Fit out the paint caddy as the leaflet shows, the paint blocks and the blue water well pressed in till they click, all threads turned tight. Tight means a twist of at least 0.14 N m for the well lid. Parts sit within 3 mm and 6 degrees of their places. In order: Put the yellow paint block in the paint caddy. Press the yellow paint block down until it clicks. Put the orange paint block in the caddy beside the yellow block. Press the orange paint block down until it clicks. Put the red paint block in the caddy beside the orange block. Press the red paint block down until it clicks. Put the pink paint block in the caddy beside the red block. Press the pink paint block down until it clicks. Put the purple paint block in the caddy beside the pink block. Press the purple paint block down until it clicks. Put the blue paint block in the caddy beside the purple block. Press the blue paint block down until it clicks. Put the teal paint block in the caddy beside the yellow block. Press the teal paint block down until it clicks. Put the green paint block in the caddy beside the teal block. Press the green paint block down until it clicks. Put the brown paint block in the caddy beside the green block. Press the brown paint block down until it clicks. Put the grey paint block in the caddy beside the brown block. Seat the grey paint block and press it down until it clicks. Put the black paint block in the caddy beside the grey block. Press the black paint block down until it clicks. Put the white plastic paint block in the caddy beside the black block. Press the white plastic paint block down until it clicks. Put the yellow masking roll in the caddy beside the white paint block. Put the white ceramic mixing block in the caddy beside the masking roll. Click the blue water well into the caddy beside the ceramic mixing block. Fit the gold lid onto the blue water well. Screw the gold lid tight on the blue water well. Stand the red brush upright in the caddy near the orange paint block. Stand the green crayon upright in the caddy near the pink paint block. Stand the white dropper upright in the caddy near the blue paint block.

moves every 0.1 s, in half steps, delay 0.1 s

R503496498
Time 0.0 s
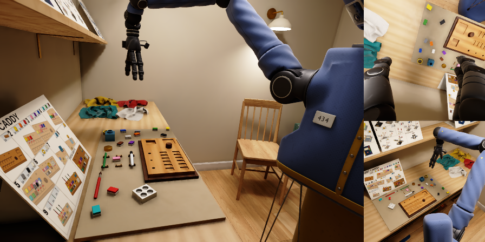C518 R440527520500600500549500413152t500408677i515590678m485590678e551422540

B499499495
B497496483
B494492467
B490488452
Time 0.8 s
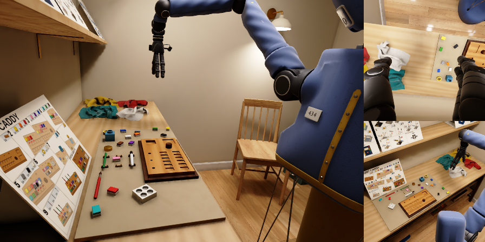C518 R469527574500600500529499404152t500408677i515590678m485590678e577422566

B488486442
B491489453
B494492468
B497496486
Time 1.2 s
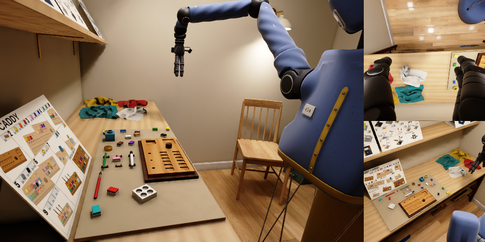C518 R499527609500600499513499401152t500408677i515590678m485590678e608422587

hold
hold
hold
hold
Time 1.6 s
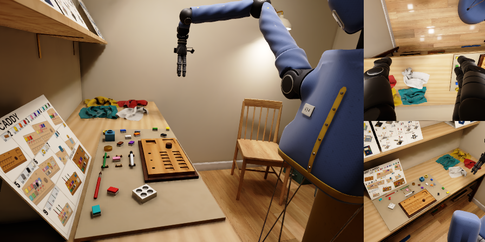C518 R499527610500600500513500401152t500408677i515590678m485590678e609422588

hold
hold
hold
hold
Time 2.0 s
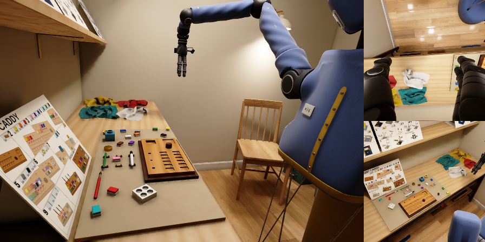C518 R500527610500600500513500401152t500408677i515590678m485590678e609422588

R503498498e492504507
Re492500511
Re492496514
Re491492517
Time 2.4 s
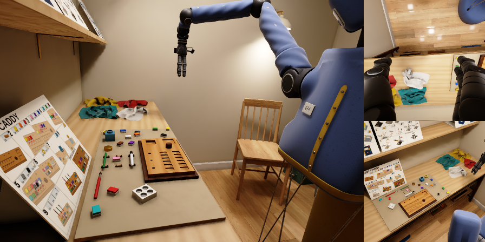C518 R499527610500600500513500401152t500408677i515590678m485590678e609422588

Re490490519
Re491488521
Re491486521
Re491484521
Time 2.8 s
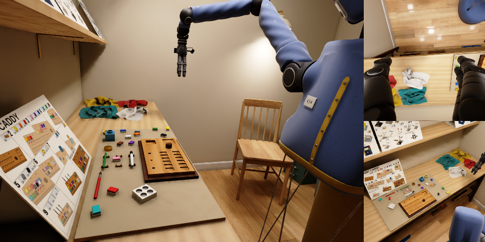C518 R499527610501600500513500401152t500408677i515590678m485590678e609418591

Re488484520
Re488486520
Re490488519
Re489488518
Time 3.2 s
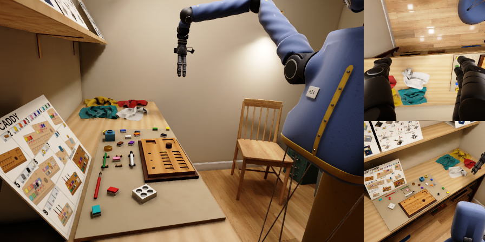C518 R499527610501600500513500401152t500408677i515590678m485590678e608413596

Re491490517
R502496499e490492515
Re490496510
R503494498
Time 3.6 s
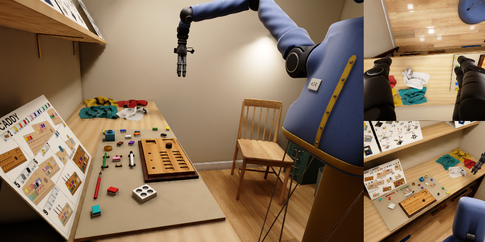C518 R499527610500600500513500401152t500408677i515590678m485590678e607409598

Re494502506
hold
hold
hold
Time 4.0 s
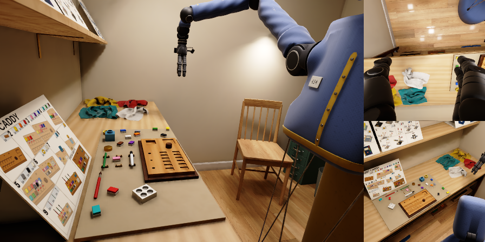C518 R499527610500600500513500401152t500408677i515590678m485590678e607409598

hold
R506498485t500505500i500495500m500495500
R510502469500498500500t500512500i500488500m500488500
R518506446500494500500t500511500i500489500m500489500
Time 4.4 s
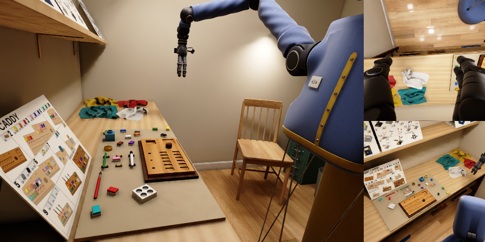C518 R500527608500600500513500401152t500412677i515586679m485586679e607409599

R523510423500492500500t500510499i500490499m500490499
R529514401500490500500t500507499i500490499m500490499
R533516387500488500500t500506500i500489500m500489500
R535518382498488501500t500506500i500488500m500488500
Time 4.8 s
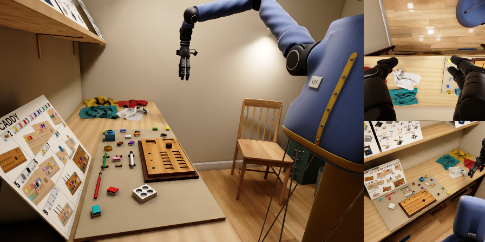C518 R506531588500600501521501402121t500426677i515570678m485570678e611409600

R536520379498488501500t500507500i500488500m500488500
R534520380498486501500t500508500i500488500m500488500
R535518382497486499500t500508500i500488500m500488500e483500494
R535518382497488499500t500508500i500488500m500488500
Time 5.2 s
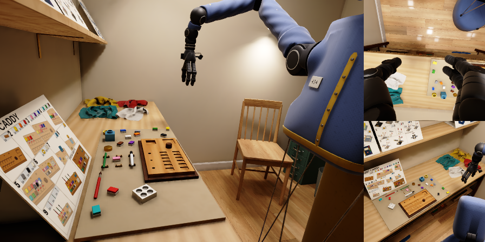C518 R513536563500600501530501405097t500435677i515555678m485555678e609409599

R536520379497488499500t500509500i500488500m500488500
R534520380497488499500t500509500i500488500m500488500
R534520385497488499500t500510500i500488500m500488500
R530516394497488499500t500510500i500488500m500488500
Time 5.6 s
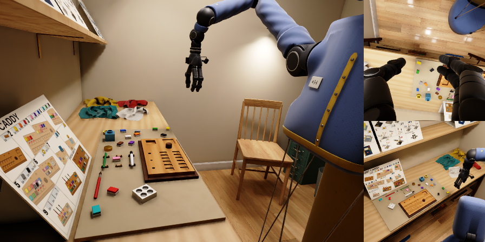C518 R519540541500600501537501407075t500444677i515542678m485542678e604407596

R527512409497490499500t500512500i500495500m500495500
R519508436497494499500t500512500i500495500m500495500
R512504461498496501500t500512500
R505500481t500502500
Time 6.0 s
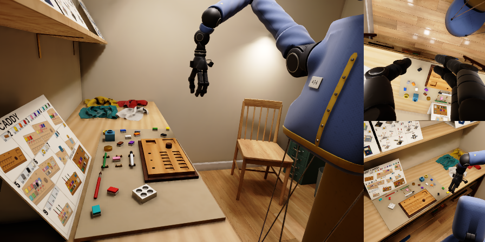C518 R523543525500600501542501409052t500459677i515533678m485533678e595404590

Rt500510498i500491498m500491498
R502498499497500499500t500502500i500499500m500499500
Rt500510498i500495499m500495499
Rt500500501i500504501m500504501
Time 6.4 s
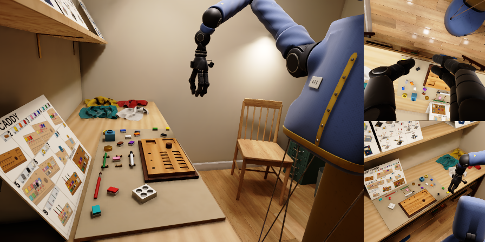C518 R524543524500600500543500410040t500466676i515528677m485528677e594404590

R503496496
R503496498
R503496501t500499500
R504496503
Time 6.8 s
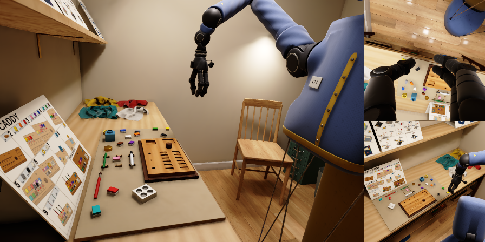C518 R524543524500600500543500410042t500467677i515531678m485531678e594404590

R502496503501502502500
R503496505e508502507
R504494507498504501500e511504508
R504494507
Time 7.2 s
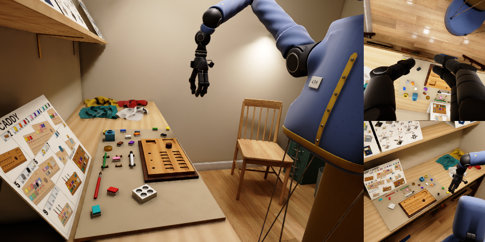C518 R524543525499600500542500409042t500466676i515531678m485531678e596404590

R503496510501504502500
R504496511501504502500
R504494511499504503500
R505494513498504501500
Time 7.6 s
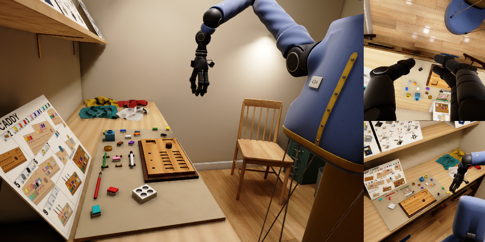C518 R524542528498600499539500408042t500466676i515531678m485531678e599406593

R506496515500504500500
R504496516501504502500e518506511
R504494516499506503500e521508513
R507494517499506503500e523512517
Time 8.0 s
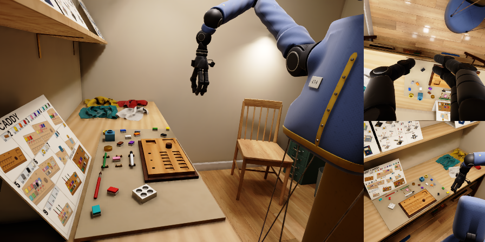C518 R525542532497600499536500407042t500466676i515531678m485531678e603407595

R507494517499506503500e524514519
R508498518498506501500e521516518
R506496519498506501500
R507498521498508501500
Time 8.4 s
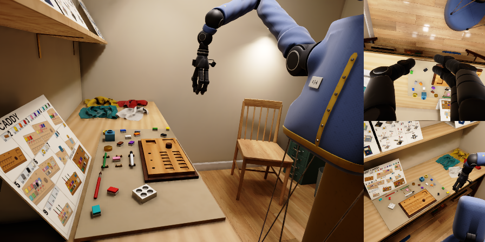C518 R526542536496600497532498405042t500466676i515531678m485531678e609409599

R507496521499508503500
R509498520499508503500
R511498519498506501500
R511500519498506501500
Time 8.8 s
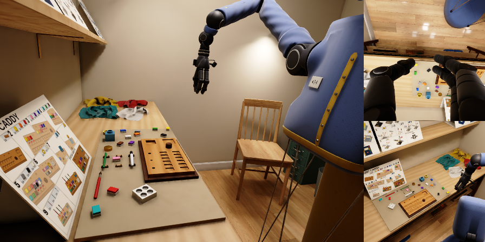C518 R527542541495600496526497404042t500466676i515531678m485531678e614413603

R509500520497508502500
R509502520497508502500
R512502521497508502500
R511502519498508501500
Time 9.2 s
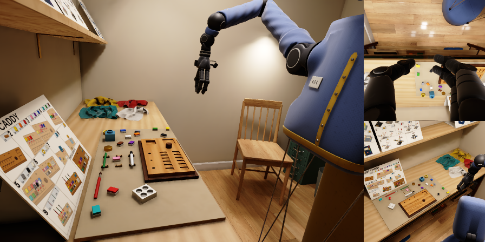C518 R528543545493600493522495403042t500466676i515531678m485531678e619416606

R512504518498508501500
R512506516497508502500
R512506516497508502500e530534525
R512506516497508502500e527536524
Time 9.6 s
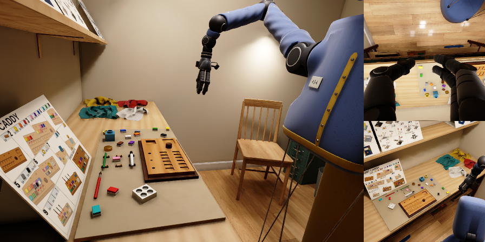C518 R531544550491599491515492401042t500466676i515531678m485531678e627422611

R511508515496506500500e526536522
R511512512496506500500e524538523
R511512512496508500500e523538521
R512512509496508500500e523538521
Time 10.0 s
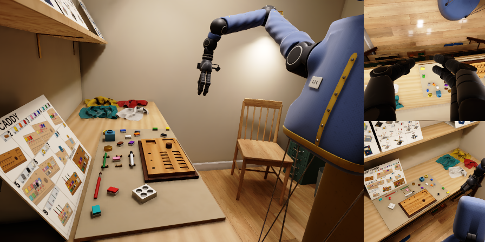C518 R532547553491599488511489401042t500466676i515531678m485531678e631428614

R511514508496506500500e521540521
R510514506494506501500e522542520
R509516504494506501500e520544519
R509516504496504500500e518544520
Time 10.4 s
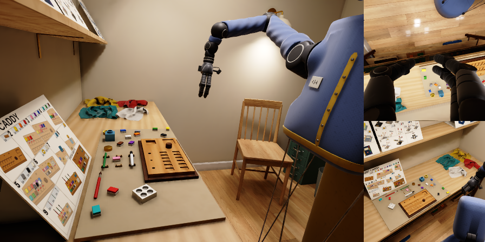C518 R534550555489598484506484401042t500466676i515531678m485531678e635436619

R509518500495504498500e512544518
R508518498493504499500e513544515
R507518496493504499500e511546515
R506518494496504500500e509546516
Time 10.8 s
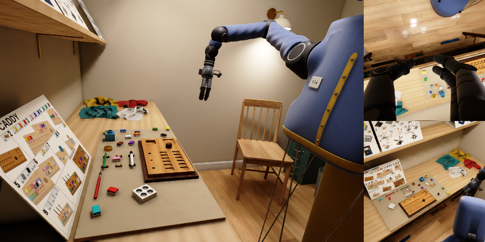C518 R536555555489597478503479402042t500466676i515531678m485531678e639448623

R505520493496504500500e505544513
R506520490495502498500e506544515
R505520488495502498500e502544512
R501520486493502499500e501544511
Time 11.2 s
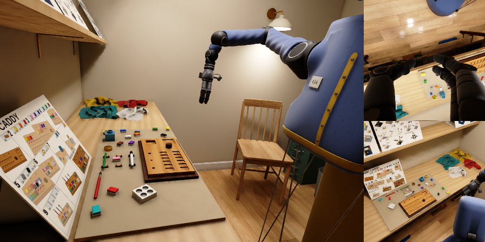C518 R536560553489596475501475403042t500466676i515531678m485531678e640455626

R501520486495502498500e496542509
R502520483495500498500e496542509
R500520479495500498500e491542508
R497518479495500498500e494538510
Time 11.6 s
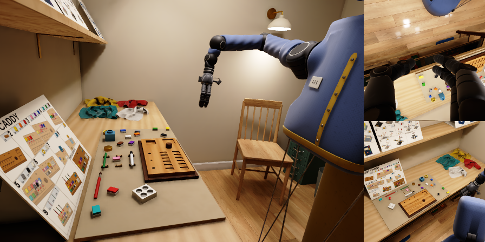C518 R536565550490595471500471404042t500466676i515531678m485531678e639465628

R497518479495500498500e491540508
R499518478495498498500e490538506
R497518474e485540506
R497516474497498499500e484536504
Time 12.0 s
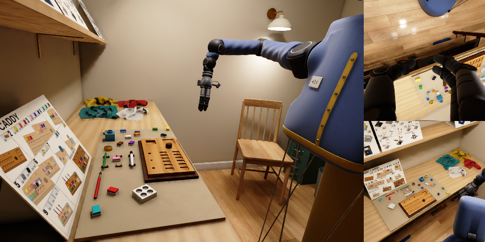C518 R535569546491594467500467406042t500466676i515531678m485531678e636474629

R496514472495498498500e486532503
R494514473496496497500e481528504
R493514472497496499500e479530503
R494514473497496499500e480530502
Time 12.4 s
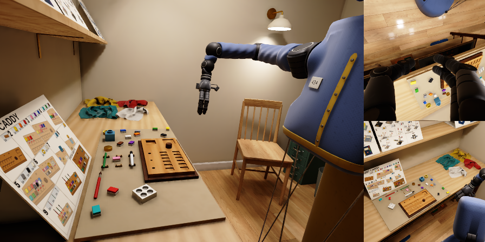C518 R534573540493593464502464407042t500466676i515531678m485531678e631481630

R493510472497496499500e478524501
R495512471499496498500e472524500
R493508472499496498500e471522498
R492508473499494498500e469520499
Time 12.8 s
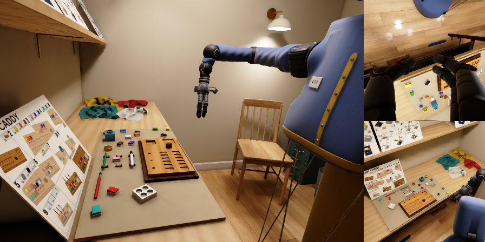C518 R532576535495593462504463407042t500466676i515531678m485531678e625487630

R492506473500494500500e471518498
R493504472500494500500
R494504473500494500500
R493504474502494499500
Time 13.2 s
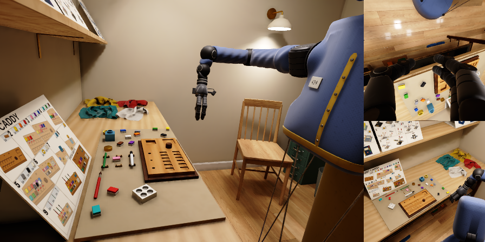C518 R530578529498592462508462408042t500466676i515531678m485531678e618491629

R492504477502494499500
R492502477502494499500
R493500479502494499500
R493500479504494500500e471502493
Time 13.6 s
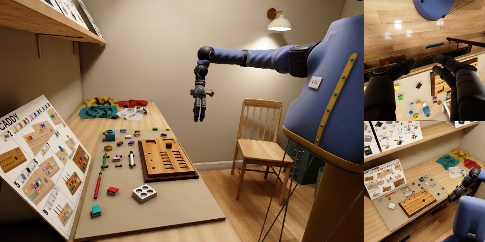C518 R528579525500593463512463408042t500466676i515531678m485531678e610493628

R494500481504494500500
R492498482504494500500
R493498483504494500500
R491496484504496500500
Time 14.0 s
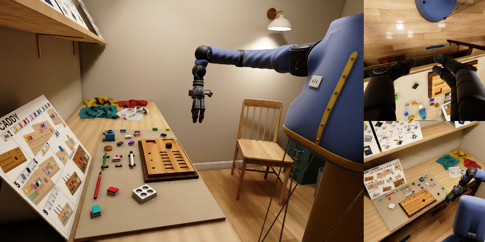C518 R526579521502594466516466407042t500466676i515531678m485531678e603494626

R492494486505496502500
R493494488505494502500
R494494490505494502500
R492494491507496501500
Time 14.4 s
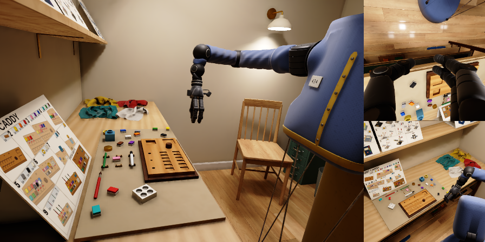C518 R524579519503595469519469407042t500466676i515531678m485531678e596496624

R493492492507496501500
R492492493507494501500e476478495
R494492497507496501500
R492490498507496501500
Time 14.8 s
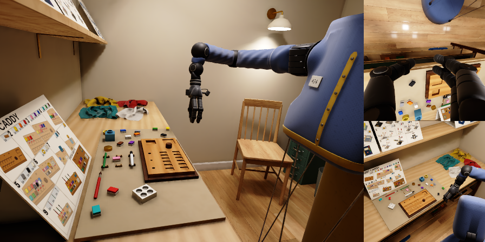C518 R522578518503596473522473406042t500466676i515531678m485531678e591496622

R492490498507496501500
R495492498507496501500
R496490500507496501500
R496490500507496501500
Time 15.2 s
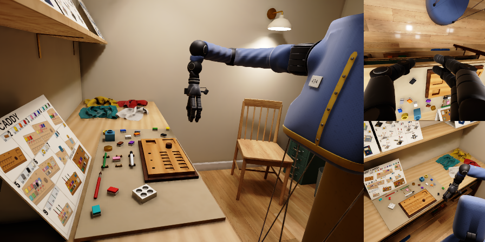C518 R520577518504597478525478406042t500466676i515531678m485531678e586493620

R494490501508498502500
R495488503508498502500
R495488503507498501500e492446493
R495488503507498501500e494380490
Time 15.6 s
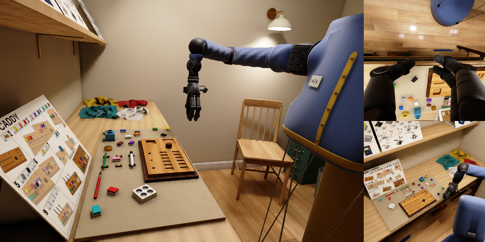C518 R519576519503599483527483405042t500466676i515531678m485531678e581490618

R494484506507498501500e497382490
R492480511510498501500e493392488
R494482517511498503500e498408488
R491480521511498503500e499424489
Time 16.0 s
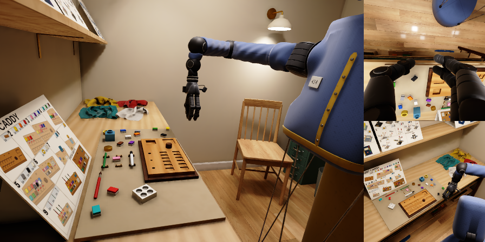C518 R518574519503599486529486405042t500466676i515531678m485531678e579479617

R491480521511498503500e500438491
R494480517510500501500e498454492
R496486509508500502500e497476495
R497488506505498502500e497484495
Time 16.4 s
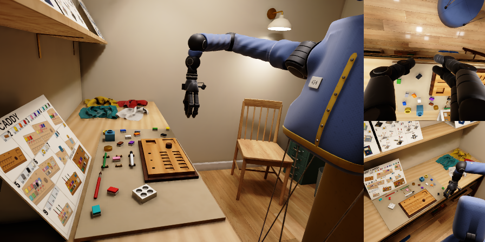C518 R516572523502600492529491405042t500466676i515531678m485531678e578470615

R498490505505498502500
R498490505505500502500
R498492505505500502500e498490497
R498490505504500500500e497486495
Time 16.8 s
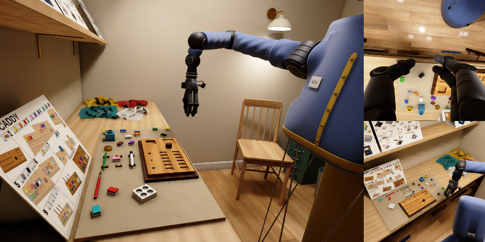C518 R515570525501600496530496405042t500466676i515531678m485531678e577466614

R499490503504500500500e499488498
R500492504e502494499
R500492504503500501500
R499492503503500501500
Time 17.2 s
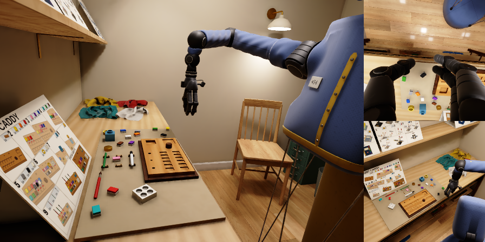C518 R514569526501600497530497405042t500466676i515531678m485531678e577464613

R501494502503500501500
R501494502503500501500
R500494500
R502494499e501496497
